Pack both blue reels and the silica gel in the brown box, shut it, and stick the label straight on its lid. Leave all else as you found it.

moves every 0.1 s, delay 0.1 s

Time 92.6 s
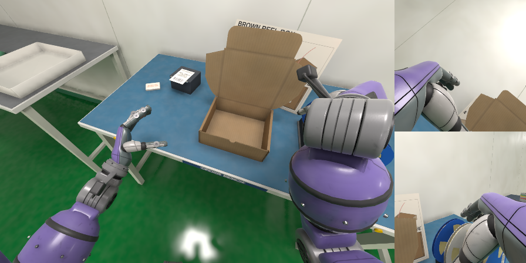C552 R576560322520572566592462514096t515488623i521606624m504606625r487607622e565599253 L468584325588494548546538420096t515512623i521394624m504394625r487393622e415596213

hold
R500496500e497498500 L500496500e497496501
R500488500501500500500e492491499 L500488500501500500500e493488503
R500478500e489483498 L500479501e491479505
R500473500e489477498 L500474501e491474504
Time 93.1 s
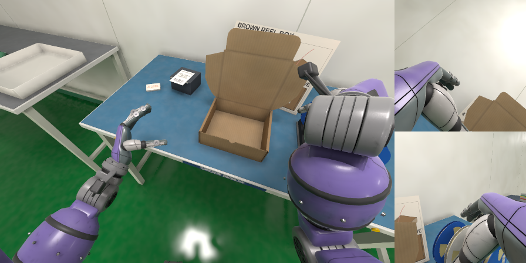C552 R576559323520572567592462513096t515488623i521606624m504606625r487607622e563600255 L468583325588494548546539420096t515512623i521394624m504394625r487393622e414596214

R500473500e490475497 L500473500500500500500e492473503
R500478499e492477493 L500478499e493474503
R500486500e492480486 L500486499e494475503
R500496500499500500500e493489486 L500496499499500500500e494482502
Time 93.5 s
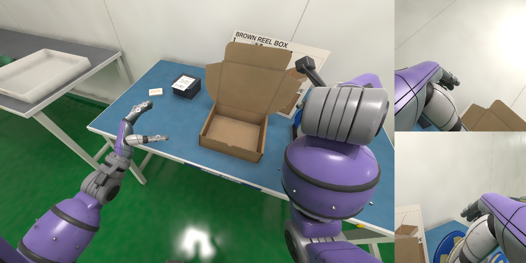C552 R577560328520572567592462513096t515488623i521606624m504606625r487607622e559600257 L468584330588493548546539421096t515512623i521394624m504394625r487393622e410595221

R500503500e495498492 L500502500
L500503500499500500500
hold
hold
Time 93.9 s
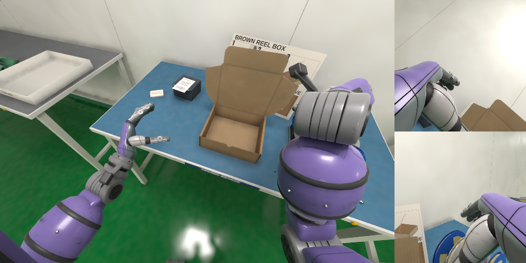C552 R577562329520573566592462514096t515488623i521606624m504606625r487607622e558601255 L468586331588494548546538420096t515512623i521394624m504394625r487393622e409595222

hold
R501498501
R503496501502501498500
R506492501504502495500
R510487501506503491500
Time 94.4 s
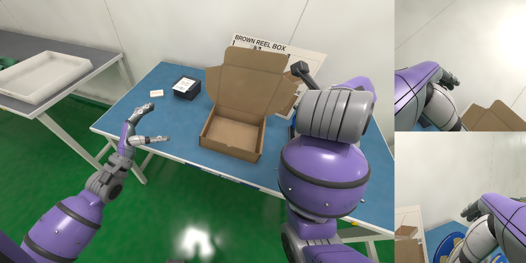C552 R577561329521572567591461513096t515488623i521606624m504606625r487607622e558601256 L468586331588494548546538420096t515512623i521394624m504394625r487393622e409595222

R513480502508504488500
R514475502510504485500
R514468502513503481500
R512464501514502478500e531494491
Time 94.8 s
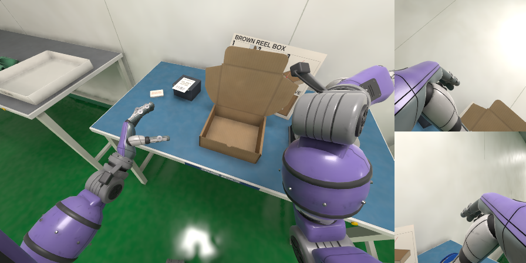C552 R583553330535559573584446503096t515488623i521606624m504606625r487607622e564600254 L468586331588494548546538420096t515512623i521394624m504394625r487393622e409595222

R508459500516501475500
R501455500517499471500
R491453500516496466500
R479455500515493462500
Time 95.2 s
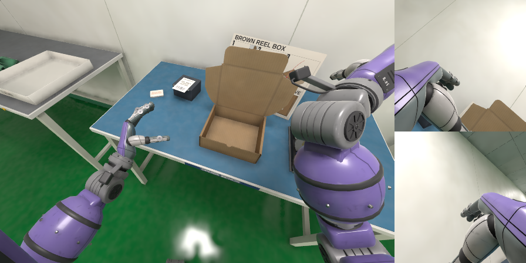C552 R587535331552526581560421487096t515488623i521606624m504606625r487607622e577597251 L468586331588494548546538420096t515512623i521394624m504394625r487393622e409595222

R468462501512490460500
R456472502509487457500
R446486502505483454500
R440502503500479452500e542466480
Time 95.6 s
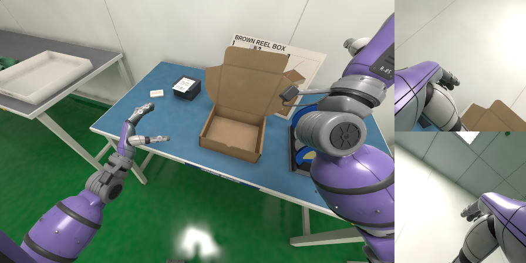C552 R574517331543482589510404476096t515488623i521606624m504606625r487607622e593589245 L468586331588494548546538420096t515512623i521394624m504394625r487393622e409595222

R442517502494478455500e537465481
R444529500488476458500e533464484
R452537499483476464500e526467488
R460541498479477470500e519472493
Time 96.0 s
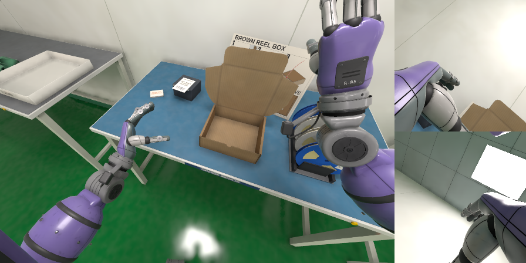C552 R547522332498474597456413476096t515488623i521606624m504606625r487607622e609575238 L468586331588494548546538420096t515512623i521394624m504394625r487393622e409595222

R468541497475480476500e513478499
R475542497471484480500e509484503
R484542497470489482500e506488505
R493542496469494484500e504490506
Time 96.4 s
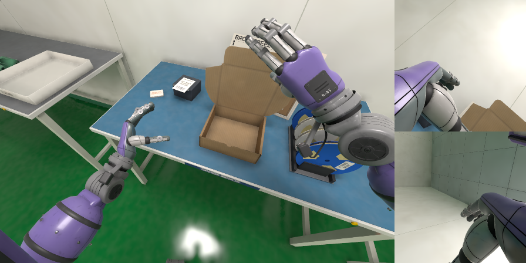C552 R533541331468514594432428487096t515488623i521606624m504606625r487607622e614567237 L469586331588494548546538420096t515512623i521394624m504394625r487393622e409595222

R503541498469501486500e503493507
R512539498469506486500e502494507
R520536498471511487500e501496506
R526530497473516489500
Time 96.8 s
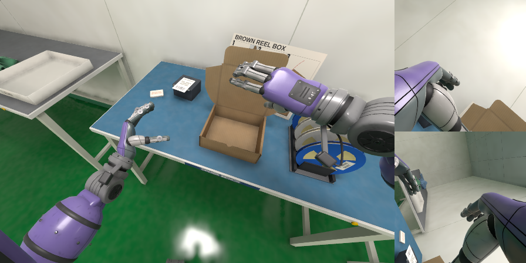C552 R533561330475560576418445515096t515488623i521606624m504606625r487607622e615564239 L468586331588494548546538420096t515512623i521394624m504394625r487393622e409595222

R531526497475520490500
R535521496477523491500
R537516495481524492500e500497505
R539511494484526493500e499499505
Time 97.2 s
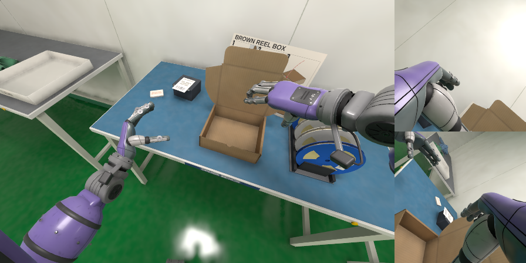C552 R547573327503585552421470554096t515488623i521606624m504606625r487607622e616562241 L468586331588494548546538420096t515512623i521394624m504394625r487393622e409595222

R538507493486528494500e499499506
R537504491488528495500e499498506
R534500490491527496500e500498505
R531498490493526497500e500499505
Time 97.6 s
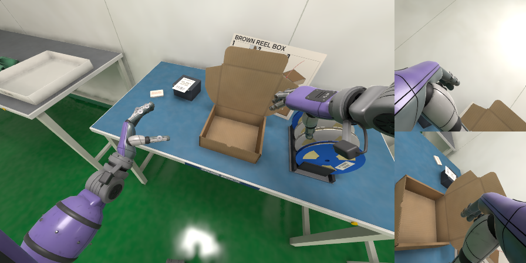C552 R566577323528593525451492587096t515488623i521606624m504606625r487607622e616561243 L468586331588494548546538420096t515512623i521394624m504394625r487393622e409595222

R528496489495525497500e499499505
R525496490497522497500e499499504
R521496490498519497500
R517496491498516498500
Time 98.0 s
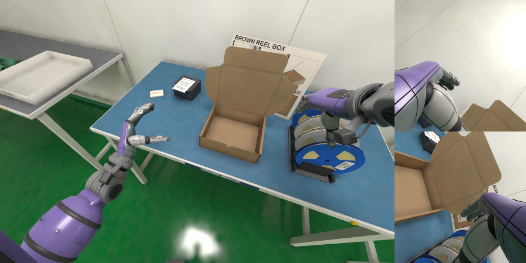C552 R577576319536593509480498598096t515488623i521606624m504606625r487607622e616560244 L468586331588494548546538420096t515512623i521394624m504394625r487393622e409595222

R513496493499513498500
R511497494499511499500
R507498496500508499500
R504498498
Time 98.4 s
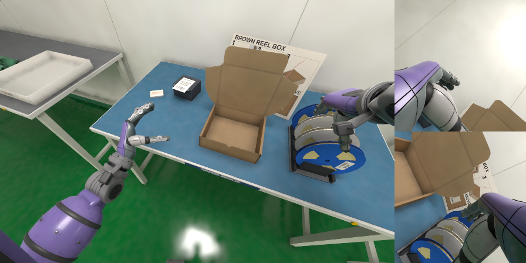C552 R584574315539592499502500600096t515488623i521606624m504606625r487607622e616560245 L468586331588494548546538420096t515512623i521394624m504394625r487393622e409595222

R501500499
hold
R500500500
R500500500500501500500
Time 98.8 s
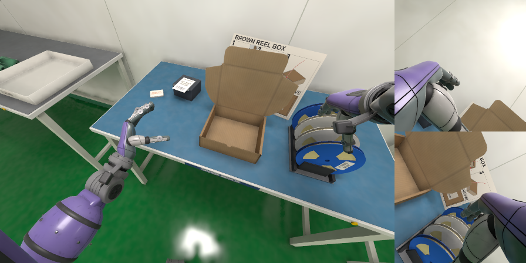C552 R584574314540592499504500600096t515488623i521606624m504606625r487607622e616560245 L468586331588494548546538420096t515512623i521394624m504394625r487393622e409595222

R500500500 Lt500498501i500502501m500503500r500503500
L498500501499500503500t500492501i500508501m500508500r500509500
L496500501498499506500t500489501i500511501m500512500r500512500
L493501502498498510500t500493500i500511500m500511500r500511500
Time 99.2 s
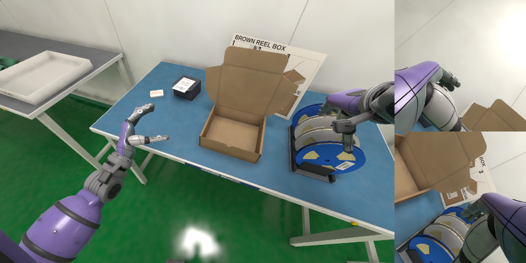C552 R584574314540592498505500600096t515488623i521606624m504606625r487607622e616560246 L468586331588497548545539420092t515507624i521401626m504399625r488399622e409595222

L490502503497498514500t500495500i500504500m500505500r500505500
L488502504496498517500t500496500r500503500
L487501505496498519500t500488501i500505501m500503500
L487502505496497519500t500497500i500501500m500501500
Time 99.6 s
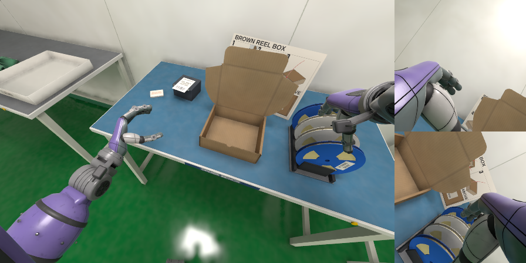C552 R584574314540592498505500600096t515488623i521606624m504606625r487607622e616560246 L463588333584521551538545419074t515497624i521408626m504407625r488408622e403590222

L488502504496497519500t500492500i500505500m500503500
L488502504496497519500t500504499i500499499m499500500
L488502505496497519500t500504500m500499500
L488503505496497519500m500499500
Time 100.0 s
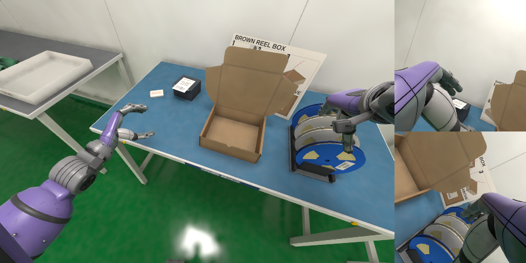C552 R584574314540592498505500600096t515488623i521606624m504606625r487607622e616560246 L458590335574543552530549418069t515494624i521411625m504409625r488408622e399587222

L488502505496498518500i500499500
L489502505496498518500
L489503505496497519500
L489503505496497519500
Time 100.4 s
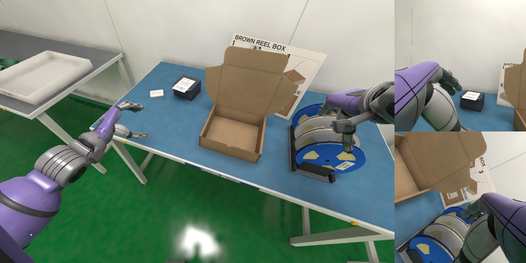C552 R584574314540592498505500600096t515488623i521606624m504606625r487607622e616560246 L452592337555566551518550415074t515498625i521409625m504408625r488408622e393582227

L489503505495497518500
L489503505495497519500
L490503505496498519500
L490504505496498519500
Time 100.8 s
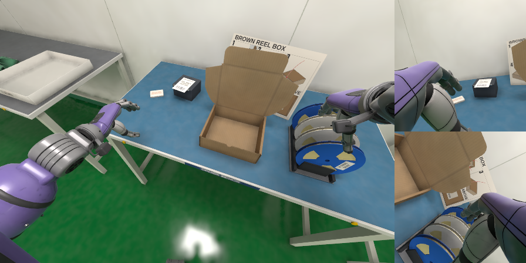C552 R584574314540592498505500600096t515488623i521606624m504606625r487607622e616560246 L446594339532581548508548413074t515498625i521409625m504408625r488408622e389578234

L490504505496497519500
L490504504496497518500e494491519
L491503504496498516500
L493502504497499512500
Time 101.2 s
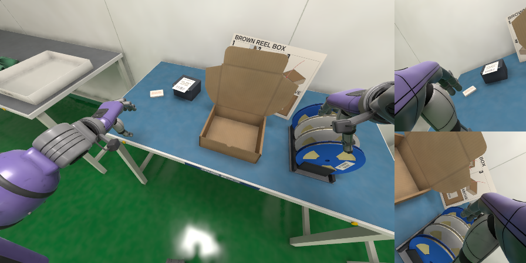C552 R584574314540592498505500600096t515488623i521606624m504606625r487607622e616560246 L441596341511589544500545411074t515498625i521409625m504408625r488408622e387576239

L495502502498499508500
hold
L500500500
hold
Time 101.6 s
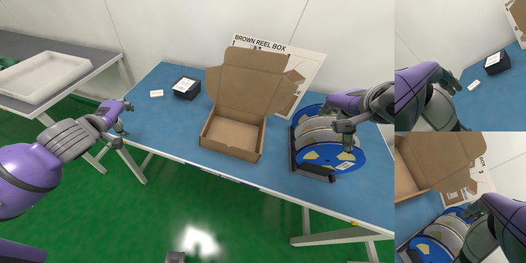C552 R584574314540592498505500600096t515488623i521606624m504606625r487607622e616560246 L439596341502591542497542409074t515498625i521409625m504408625r488408622e387574244

hold
B501501499
B505505491
B514512476
B525519460
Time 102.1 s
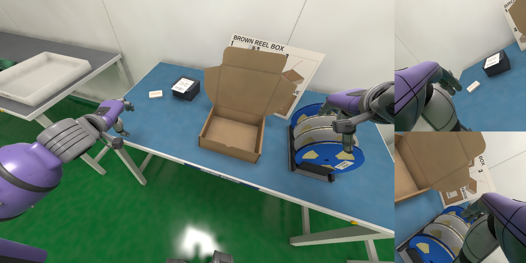C552 R584574314540592498505499600096t515488623i521606624m504606625r487607622e615560247 L439596342501590543497543410074t515498625i521409625m504408625r488408622e387574243

B533525448
B538529440
B539529438
B535527443
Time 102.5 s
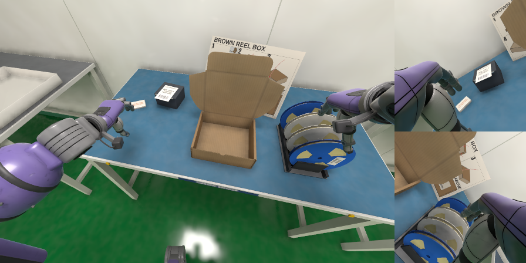C552 R584574314540592498505500600096t515488623i521606624m504606625r487607622e616560245 L440596341502591542497542409074t515498625i521409625m504408625r488408622e387574244

B529522453
B519515469
B508507486
hold
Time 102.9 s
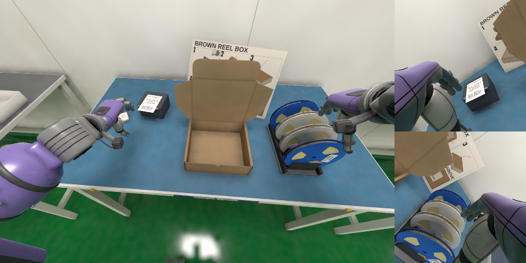C552 R584574314540592498505500600096t515488623i521606624m504606625r487607622e616560245 L440597341502591542497542409074t515498625i521409625m504408625r488408622e387574243

hold
hold
hold
hold
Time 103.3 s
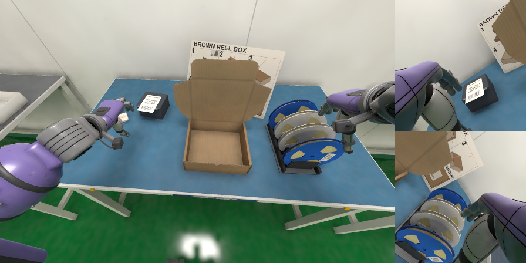C552 R584574314540592498505500600096t515488623i521606624m504606625r487607622e616560246 L439596341502591542497542409074t515498625i521409625m504408625r488408622e387574244

hold
hold
R500501500t500505501i500495501m500495500r500495500
R500502501t500510501i500490501m500489500r500489500
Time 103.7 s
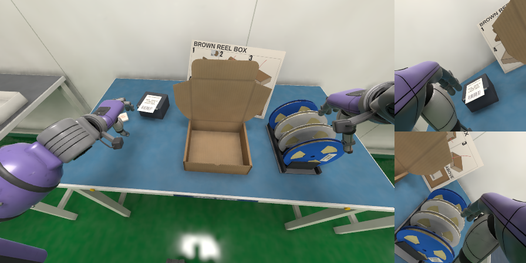C552 R584574314540592498505500600096t515488623i521606624m504606625r487607622e616560246 L439596341502591542497542409074t515498625i521409625m504408625r488408622e387574244

R500504502t500511501i500488501m500488500r500488500
R501505502t500513500i500488500m500488500r500488500
R501505502t500512500i500489500m500488500r500488500
R501505502t500512500i500489500m500488500r500488500
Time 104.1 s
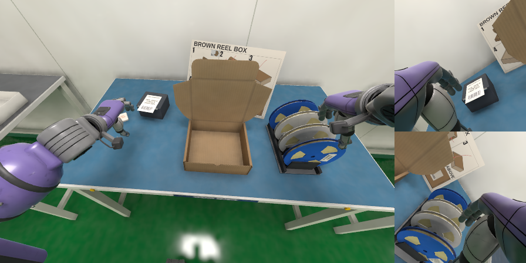C552 R585575315540592498505500600073t515503624i521590626m504591625r488591622e615560245 L439596341502591542497542409074t515498625i521409625m504408625r488408622e387574244

R500506502t500513500i500489500m500488500r500488500
R500507502t500512500i500488500m500488500r500488500
R500507502t500510500i500488500m500488500r500488500
R501506502t500509500i500493500m500490500r500493500
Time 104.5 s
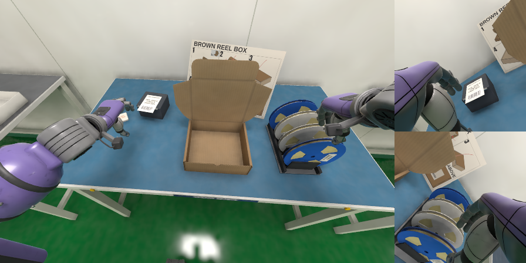C552 R585578316540592498505500600043t515518624i521575626m504576625r488576622e615561245 L439596341502591542497542409074t515498625i521409625m504408625r488408622e387574244

R501505502t500504500i500494500m500495500r500495500
R501506503t500503500m500497500r500497500
R500506503t500500499i500498500m500499500
R500506502t500506499i500496499m500497499
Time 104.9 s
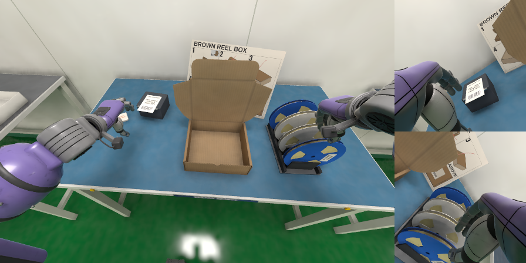C552 R585581317540592498505500600029t515524624i521568626m504568625r488569622e615562244 L439596341502591542497542409074t515498625i521409625m504408625r488408622e387574244

R500506502t500502500i500499500m500499500
R501506502t500502500i500498500m500499500
R501506502t500506499i500496499m500498500
R501506502t500499500i500501500m500501500
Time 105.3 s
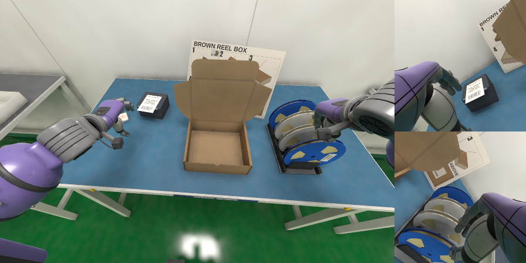C552 R585583318540592498505500600024t515527624i521566625m504567625r488568622e615563244 L439596341502591542497542409074t515498625i521409625m504408625r488408622e387574244

R500506502m500501500
R500506502t500497501
R500506502
R501506502
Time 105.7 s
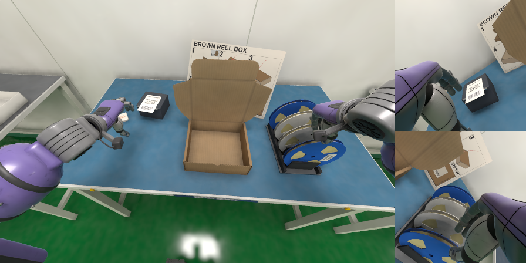C552 R585586319540592498505500600026t515526624i521567625m504567625r488568622e615564243 L439596341502591542497542409074t515498625i521409625m504408625r488408622e387574244

R501506503
R501506503500499500500
R502509502
R504513501
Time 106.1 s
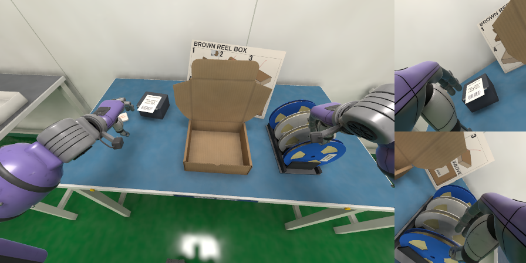C552 R586589320540592498504500600025t515527624i521567625m504567625r488568622e614565242 L439596341502591542497542409074t515498625i521409625m504408625r488408622e387574244

R507519500
R510523500
R510522499
R507516500
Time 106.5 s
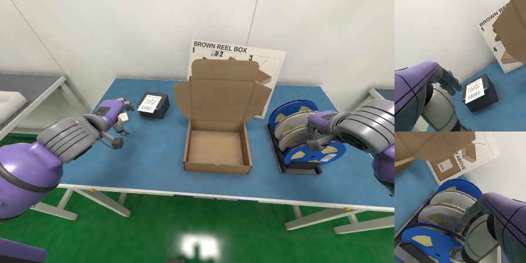C552 R589597320540592498504500600025t515527624i521567625m504567625r488568622e615565238 L439596341502591542497542409074t515498625i521409625m504408625r488408622e387574244

R503508500
R501503500
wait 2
R500501500t500503500i500497500m500498500r500497500
Rt500505500i500495500m500495500r500495500
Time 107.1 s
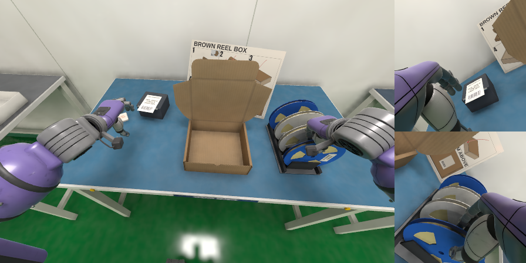C552 R590600320540592498504500600025t515527624i521567625m504567625r488568622e615565236 L439596341502591542497542409074t515498625i521409625m504408625r488408622e387574244

R500501500t500505500i500495500r500495500
R501501500t500505500i500495500m500495500r500495500
Rt500504500i500495500m500495500r500495500
R501501500t500504500i500495500m500495500r500495500
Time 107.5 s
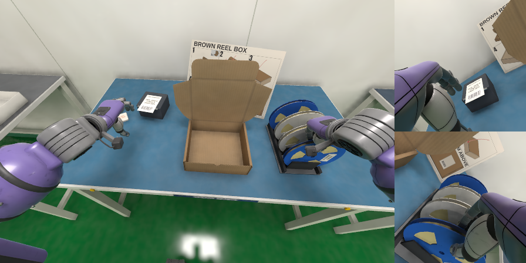C552 R590600320540592498504500600015t515532624i521562625m504562625r488563622e615565236 L439596341502591542497542409074t515498625i521409625m504408625r488408622e387574244

Rt500504500i500494500m500495500r500495500
R500502500t500506498i500497499m500499499r500494500
R501502500t501518493i499491496m500497498
Rt503529487i499486493m500494496r500496498
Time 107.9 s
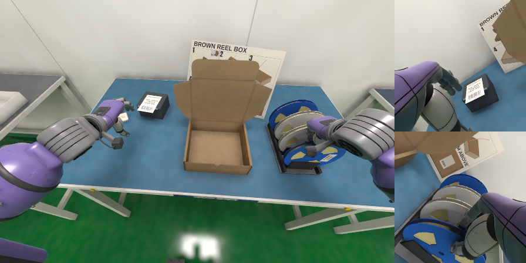C552 R591600320540592499504500600010t515533625i521557626m504558626r487557622e615565236 L440596341502591542497542409074t515498625i521409625m504408625r488408622e387574244

R501499499t504531486i499484493m500493497r501494497
R500493499i499483493m501492497
R500481500500501500500r501494498
R500469501
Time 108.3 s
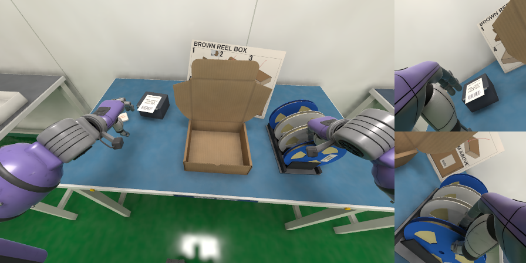C552 R591599319540592498504500600007t515535624i520557625m504558625r487557622e616564237 L439596341502591542497542409074t515498625i521409625m504408625r488408622e387574244

R499458500
R496453499500500501500
R488456498499498504500
R477465497499495508500
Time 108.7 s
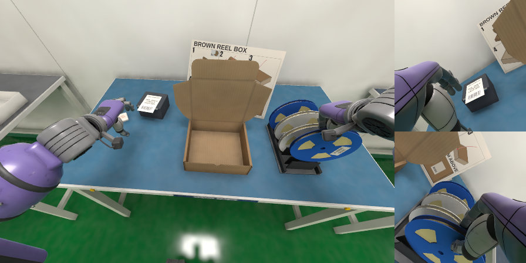C552 R590581319538592498504500600007t517536624i519558625m505557625r488554621e616560243 L439596341502591542497542409074t515498625i521409625m504408625r488408622e387574244

R466474496499493511500t501528487i501481492
R458483495499491514500e493504517
R456490497501489515500
R457493500503488515500
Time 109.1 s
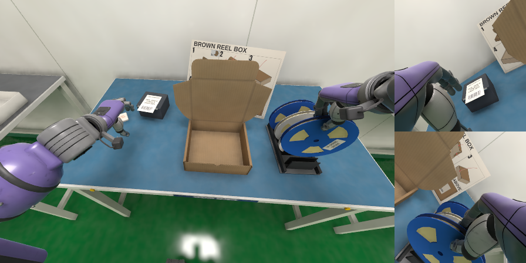C552 R574572318522598501493501600007t517536624i520558626m505557625r488554621e613562250 L439596341502591542497542409074t515498625i521409625m504408625r488408622e387574244

R459498503505488515500
R463501505507488514500t499528487
R467504507509488513500
R470506508510488513500
